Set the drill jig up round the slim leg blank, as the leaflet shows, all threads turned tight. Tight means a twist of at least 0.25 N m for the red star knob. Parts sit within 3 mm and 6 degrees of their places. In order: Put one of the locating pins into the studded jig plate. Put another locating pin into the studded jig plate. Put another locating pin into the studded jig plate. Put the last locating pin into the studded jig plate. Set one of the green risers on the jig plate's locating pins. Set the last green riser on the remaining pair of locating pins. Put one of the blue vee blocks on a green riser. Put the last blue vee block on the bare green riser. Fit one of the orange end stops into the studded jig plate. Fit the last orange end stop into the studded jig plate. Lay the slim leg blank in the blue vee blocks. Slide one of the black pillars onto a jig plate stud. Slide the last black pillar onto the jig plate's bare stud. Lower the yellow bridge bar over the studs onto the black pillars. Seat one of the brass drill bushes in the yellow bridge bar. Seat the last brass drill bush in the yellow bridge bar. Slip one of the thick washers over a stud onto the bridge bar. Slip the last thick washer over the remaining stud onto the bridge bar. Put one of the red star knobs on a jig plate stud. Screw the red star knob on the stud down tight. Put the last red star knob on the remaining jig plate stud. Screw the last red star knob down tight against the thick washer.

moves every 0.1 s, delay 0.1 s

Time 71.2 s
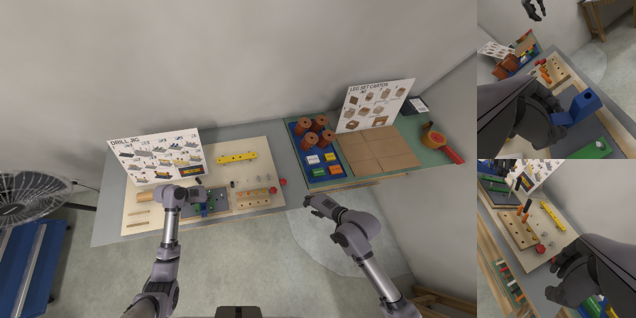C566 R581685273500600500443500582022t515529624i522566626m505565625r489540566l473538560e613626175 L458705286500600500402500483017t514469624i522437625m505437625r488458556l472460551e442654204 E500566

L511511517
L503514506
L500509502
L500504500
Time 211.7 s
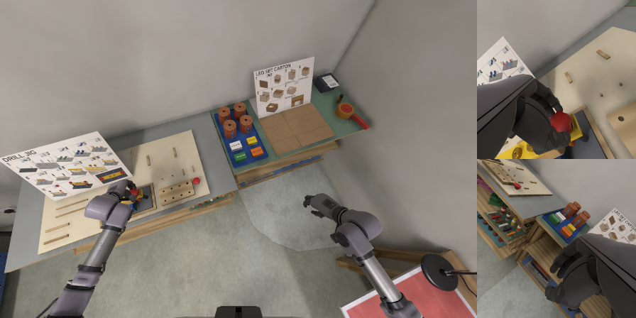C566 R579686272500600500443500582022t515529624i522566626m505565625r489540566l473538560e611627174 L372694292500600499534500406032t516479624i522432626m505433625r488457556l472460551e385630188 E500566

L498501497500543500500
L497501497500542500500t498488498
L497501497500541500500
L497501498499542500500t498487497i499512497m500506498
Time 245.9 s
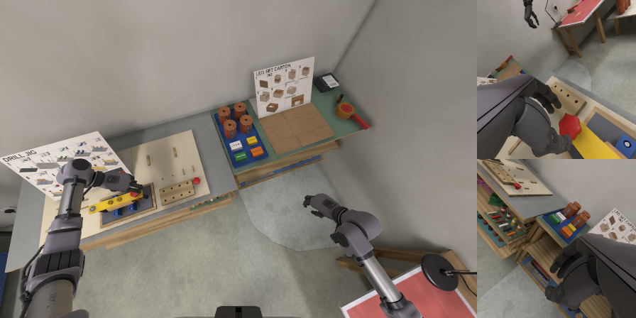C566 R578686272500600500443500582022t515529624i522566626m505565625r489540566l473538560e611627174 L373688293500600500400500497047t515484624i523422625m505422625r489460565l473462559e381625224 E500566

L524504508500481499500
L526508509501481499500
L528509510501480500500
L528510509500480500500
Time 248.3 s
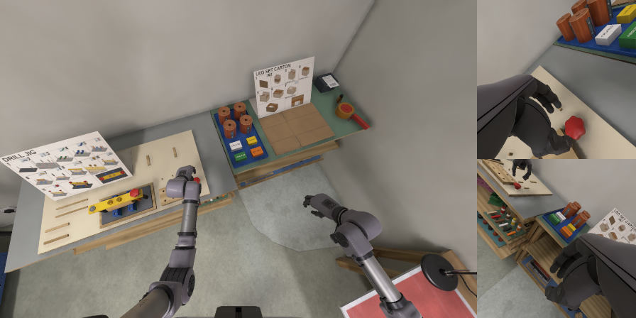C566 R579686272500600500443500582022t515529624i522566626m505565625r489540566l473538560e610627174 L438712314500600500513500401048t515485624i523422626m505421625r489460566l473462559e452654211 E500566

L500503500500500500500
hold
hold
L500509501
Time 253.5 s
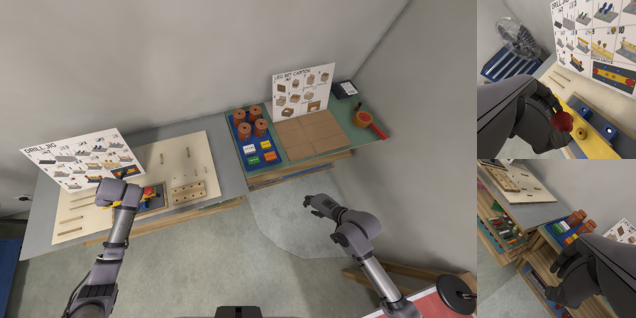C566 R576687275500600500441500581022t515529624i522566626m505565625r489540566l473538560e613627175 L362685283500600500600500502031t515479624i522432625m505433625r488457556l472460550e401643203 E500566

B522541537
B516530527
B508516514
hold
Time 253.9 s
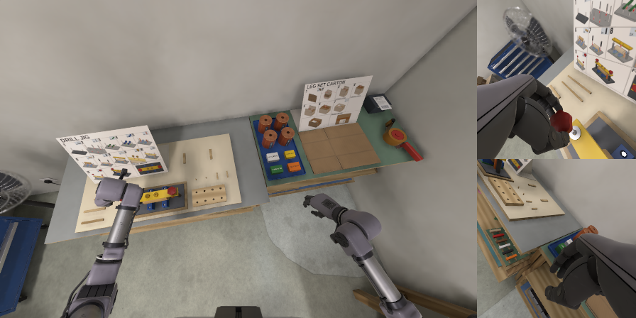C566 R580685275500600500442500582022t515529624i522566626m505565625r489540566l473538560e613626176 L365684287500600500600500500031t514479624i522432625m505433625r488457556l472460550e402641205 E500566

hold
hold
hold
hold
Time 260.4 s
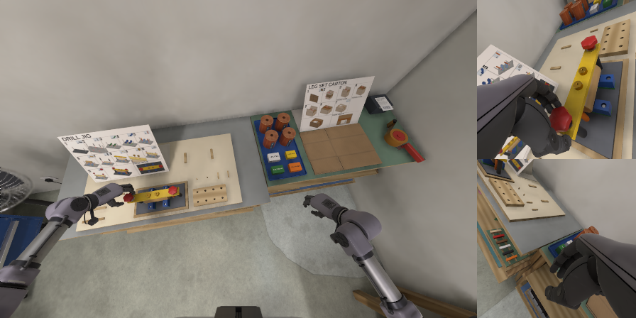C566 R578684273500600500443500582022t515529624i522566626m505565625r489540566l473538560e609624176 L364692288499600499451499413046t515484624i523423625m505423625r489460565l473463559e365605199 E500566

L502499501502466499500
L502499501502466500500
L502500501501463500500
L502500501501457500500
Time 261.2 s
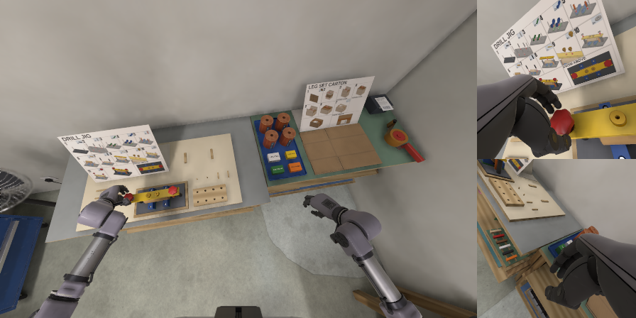C566 R578684273500600500443500582022t515529624i522566626m505565625r489540566l473538560e609624175 L364691288500600500562500422046t515484624i523423625m505423625r489460566l473463559e381624188 E500566

L500500501500444501500
L500500500500444500500
L500500500499444500500
L500500500499444500500
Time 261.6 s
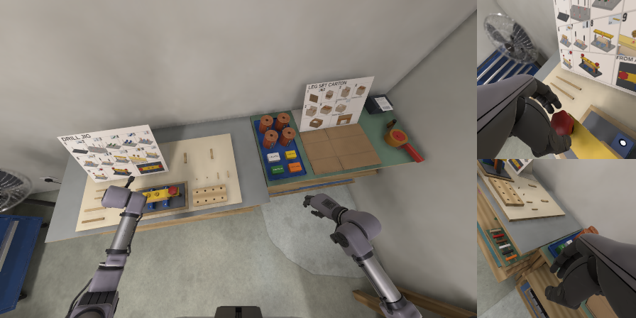C566 R578683273500600500443500582022t515529624i522566626m505565625r489540566l473538560e609624175 L364691288501600501600499491046t515484624i523423625m505423625r489460566l473463559e399641201 E500566

L501499501499449501500t501500500i500503500m500502500
L501499501499466501500i500505500m500504500
L501500500499482500500i500505500
L501501499i500505500m500504500
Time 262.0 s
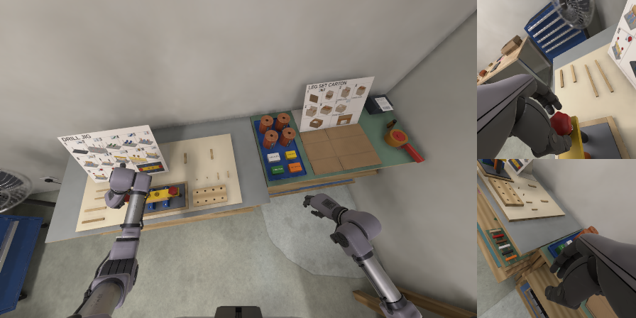C565 R578684273500600500443500582022t515529624i522566626m505565625r489540566l473538560e609624175 L364691288500600500586500552043t515484624i523427625m505426625r489460566l473463559e407643221 E500566

Li500504500m500504500
Lm500504500
Lt500495500i500502500m500501500
L500500500t501483498i499508498m500505498r500500498l500500498
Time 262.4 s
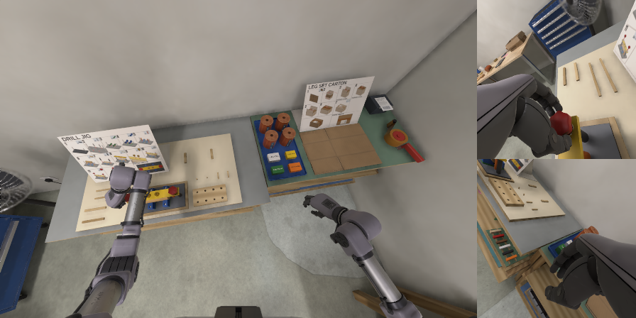C566 R578684273500600500443500582022t515529624i522566626m505565625r489540566l473538560e609624175 L364691288500600500585500553039t515484624i522430625m505430625r489460566l473463559e408643222 E500566

Lt502472493i499514496m500511496r500500497l500500497
Lt502472492i499514496m500511496
Lt502471491i499517495m500511496r500500497l500500498
L500500499t502472492m500511497r500500497l500500498
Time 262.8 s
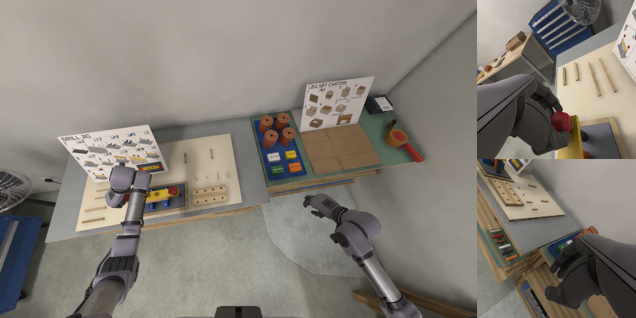C565 R578683273500600500443500582022t515529624i522566626m505565625r489540566l473538560e609624175 L364691288500600500585500552031t515478624i522432625m505433624r489460563l473463557e408643222 E500566

Li499518495l500500498
Lt502474493i499515496m500510497r500500497l500500498
Lt502479495i499512497m500507498l500499498
L500500499500503500500t501484497i499510498m500505499r500499497l500499498
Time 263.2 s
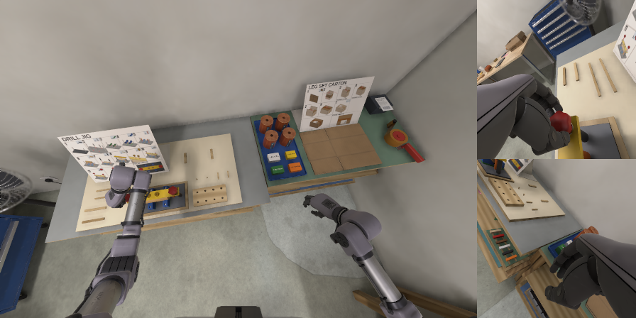C565 R578684273500600500443500582022t515529624i522566626m505565625r489540566l473538560e609624175 L364691288500600500585500552031t515479624i522432625m505434624r489460559l473462554e408643222 E500566

L500500499500508500500t501487497i499508498m500503499r500499497l500499498
L500500500500523500500t501489498i499507498m500502499l500499498
L501501500500541500500t500491498i499506498r500499498
L501500500500553500500t500490498i499508498r500498499l500499499
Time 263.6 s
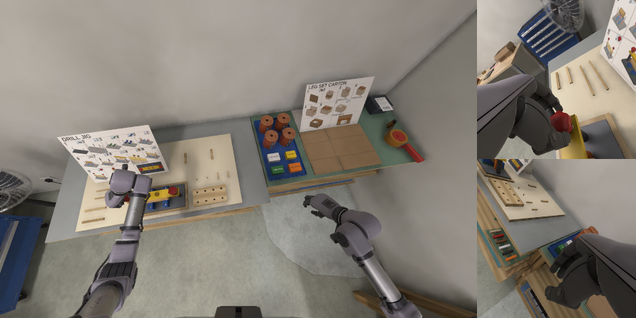C565 R578683273500600500443500582022t515529624i522566626m505565625r489540566l473538560e609624175 L364691288500600500595500532032t515479624i522431625m505433624r488459556l473461552e407644218 E500566

L500500500500555500500t500486497i499510498m500505499l500499499
L501500499500555500500t501480495i499513497m500507498
L501500499500556500500t501478495i499513497m500507498
L501500499500556499500i499514496m500508497
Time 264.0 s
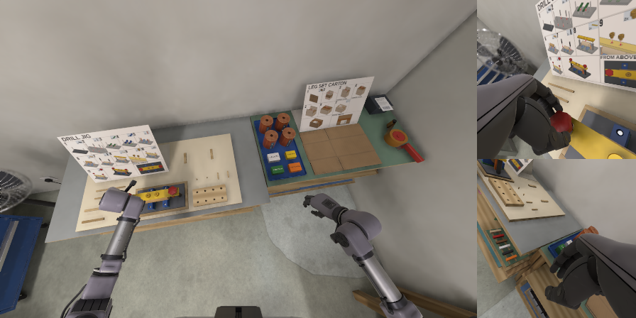C565 R578683273500600500443500582022t515529624i522566626m505565625r489540566l473538560e609624176 L365691289499600499589500454031t516479624i522431626m505433624r488457556l472460551e397639198 E500566

L501500498500555499500t500480496m500508498
L500500498501553499500t500482496i499512497m500507498
L500500497501550499500t499484496i499511497m500506498
L500501497500545499500t499487497i499510498m500505498
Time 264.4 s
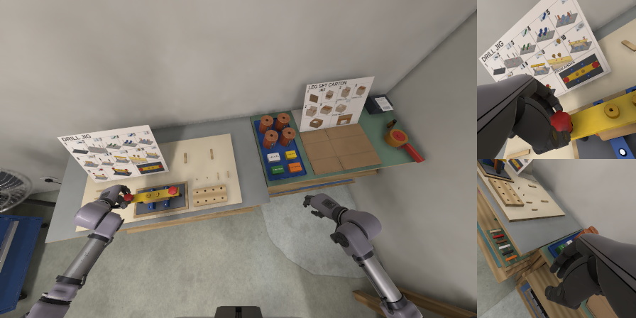C565 R578684273500600500443500582022t515529624i522566626m505565625r489540566l473538560e609624175 L365691289500600500531500405031t516478624i522431626m505433625r488457556l472460551e378620187 E500566

L499501498500541500500t499489498i499510498
L499501498500536500500
L498501497499534500500i499511498
L498501497499534500500m500505499
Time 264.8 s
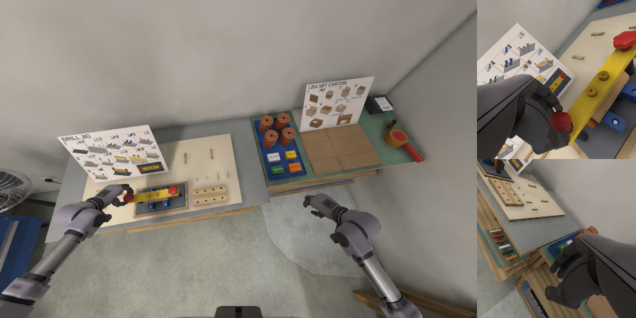C565 R578684273500600500443500582022t515529624i522566626m505565625r489540566l473538560e609624175 L365692289499600500475500403032t515478624i522431626m505432624r488457556l472460551e367607192 E500566

L498501498499536500500
L498501498499537500500t499490498i499510498
L498501498499543500500t499492499i499509498
L498501498499551500500m500505499
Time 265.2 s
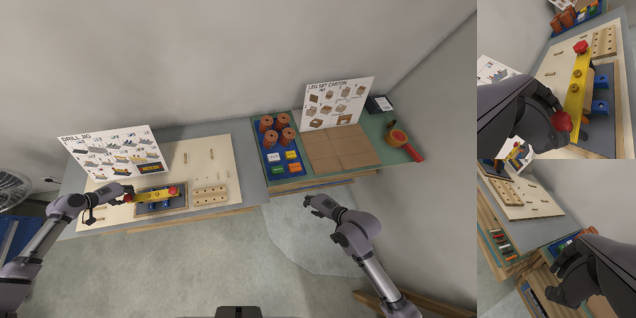C565 R578684273500600500443500582022t515529624i522566626m505565625r489540566l473538560e609624175 L365691288499600500431500428032t515478624i522430626m505432625r488457556l472460551e366607201 E500566

L498501498499556499500t499493499
L498501498499557500500t499494499i499508498m500504499
L497501499499555501500
L498501499499554501500t500495499r500501501l500500501
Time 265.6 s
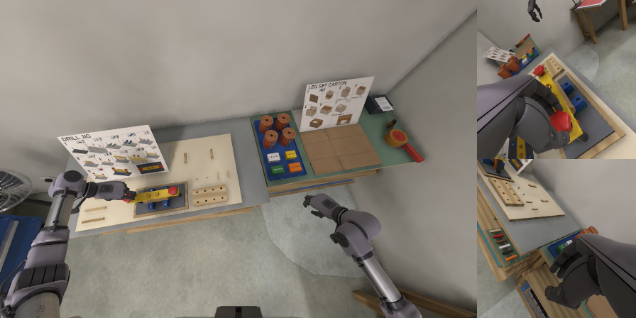C565 R578684273500600500443500582022t515529624i522566626m505565625r489540566l473538560e609624175 L365691288500600501400500498032t515478624i522430626m505432625r488457556l472460551e375620220 E500566

L498500500498541500500t501494499i499509498m500505499
L499500500498523501500
L499500500499510501500t500497500i500503500m500501500r500499500l500500499
Lt499500500i500499500m500499500r500499499l500500499
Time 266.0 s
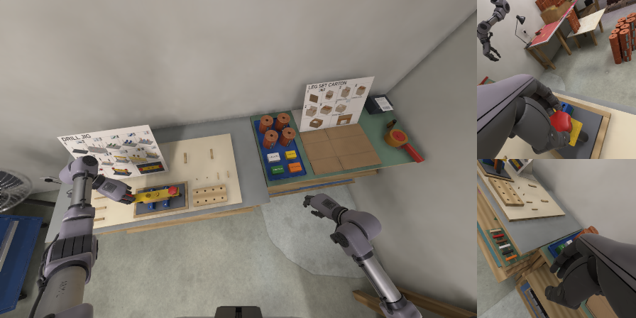C565 R578683273500600500443500582022t515529624i522566626m505565625r489540566l473538560e609624175 L365691288500600500411500546032t515479624i522431626m505432625r488458557l472460552e386624237 E500566

Lm500498500
L499501500500499501500t500501500i500499500
L500500500500495500500t500501500i500499500m500499500
L500500500500490500500t500503500i500497500m500497500
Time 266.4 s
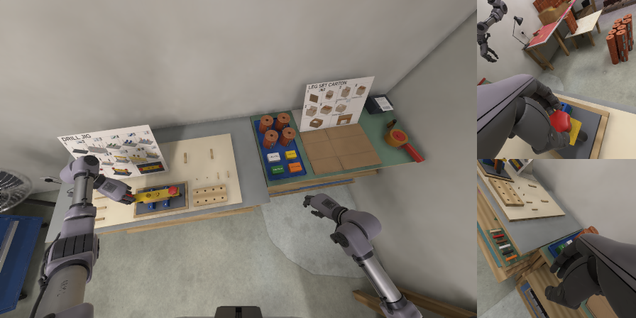C566 R578684273500600500443500582022t515529624i522566626m505565625r489540566l473538560e609624175 L365692288500600500411500546035t515479625i523428626m505430625r488457556l472460551e386624237 E500566

L499500500500474500500t500505500i501493500m500494500r500501503l500501502
L500500500500456500500t500504500i501495499r500501505l500501504
L500500499500446500500t500502500r500501505l500501505
L501500500501444499500r500501505l500501505
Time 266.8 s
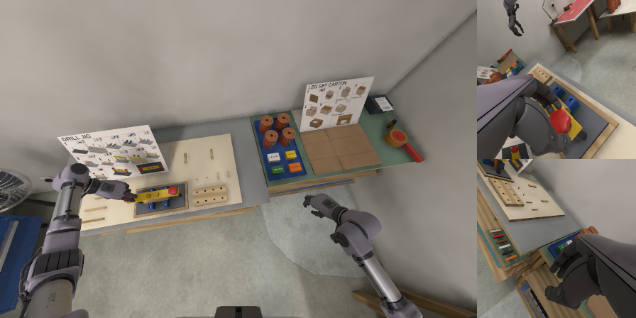C565 R578684273500600500443500582022t515529624i522566626m505565625r489540566l473538560e609624175 L365692288499600500400499502045t514484625i523423626m505424625r488458559l473461553e380622228 E500566

L501499501501444499500m500499500r500501505l500501504
L500499501501444500500r500501504l500501504
L500500500501451500500i500501500r500501503
L501500501502459499500t501499500
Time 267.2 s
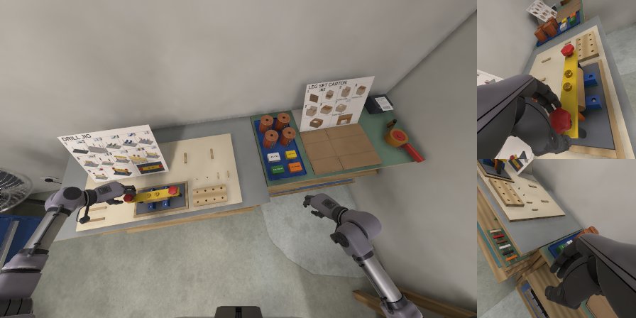C566 R578684273500600500443500582022t515529624i522566626m505565625r489540566l473538560e609624176 L365692288499600498428498430046t514484625i523423625m505423625r489459565l473462559e368611205 E500566

L501500501502463499500
L501500501501465500500
L502499501501466500500
L502499501501467500500
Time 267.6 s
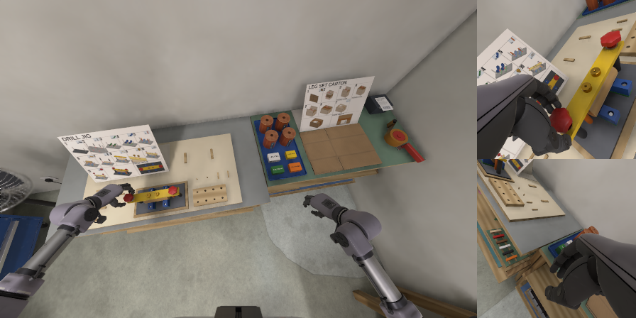C566 R578684273500600500443500582022t515529624i522566626m505565625r489540566l473538560e609624176 L365692288500600498474498404045t515483625i523423625m505423625r489460566l473462560e366605195 E500566

L501500501501464500500
L500501501501459501500
L500500501501454501500
L499500501501449501500
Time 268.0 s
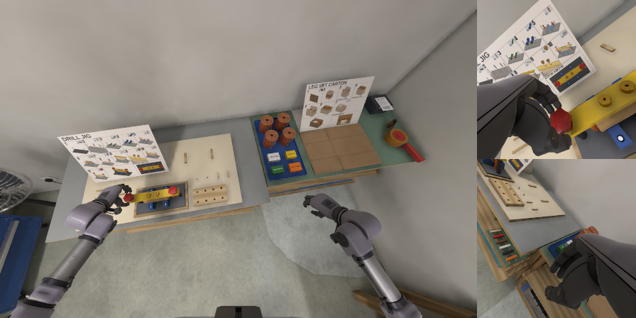C566 R578684273500600500443500582022t515529624i522566626m505565625r489540566l473538560e609624175 L365692288501600499528499404045t515483625i523424625m505423625r489460566l473462560e373615188 E500566

L498500501500446501500
L499500501500444501500
L500500501500443501500
L500500500499444501500
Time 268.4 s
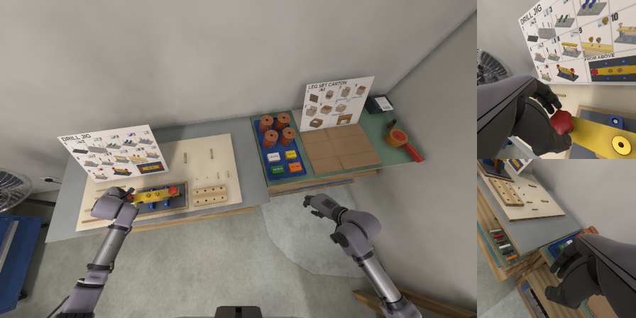C566 R578683273500600500443500582022t515529624i522566626m505565625r489540566l473538560e609624175 L364692288501600501588500452045t515483625i523424625m505423625r489460566l473462560e390633192 E500566

L500500500499445501500
L500500500499445500500
L500500500499448500500i500502500m500502500
L500499500498463500500i500504500m500505500
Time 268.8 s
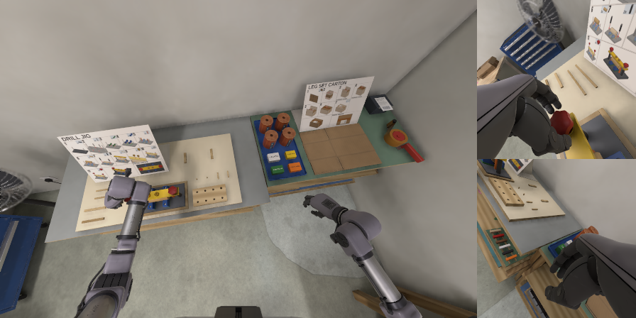C566 R578683273500600500443500582022t515529624i522566626m505565625r489540566l473538560e609624175 L364692288501600501596499528045t515484625i523424625m505423625r489460566l473462560e405644211 E500566

L501499500498480500500i500504500
L501500499i500504500m500505500
Li500504500m500504500
Lt500496500i500501500m500501500
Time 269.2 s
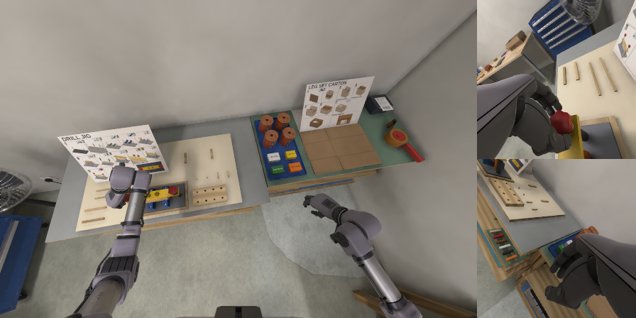C566 R578684273500600500443500582022t515529624i522566626m505565625r489540566l473538560e609624175 L364692288500600500585500553039t515483625i523429625m505430625r489460566l473462560e408643222 E500566

L500500500500500500500t501484497i500506499m500506498r500500498l500500498
Lt500497500i500502500m500501500r500501500l500501500
Lt500494499i500502500m500502500
L499500500500502500500t501483496i499509498m500507498r500500499l500500499
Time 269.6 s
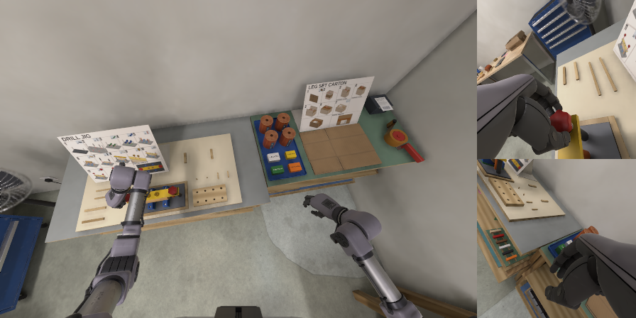C566 R578684273500600500443500582022t515529624i522566626m505565625r489540566l473538560e609624175 L364692288500600500585500553034t515479624i523430625m505431625r489460565l473463559e408643222 E500566

L500500500500506500500t502470491i499515496m500513495r500500497l500500497
L500500500500520500500t503469490i499515496m500513495
L500500500500538500500t502470491i499516496m500513495r500500497l500500497
L500500499500551500500t502473492i499515496r500500497
